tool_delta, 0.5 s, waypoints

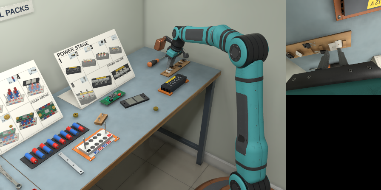R 158 805 1555, -23 96 18, -61 0 -79, 27. Camera 850, 0 55 84, 100 1 0

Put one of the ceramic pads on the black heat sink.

R503500514500500501500
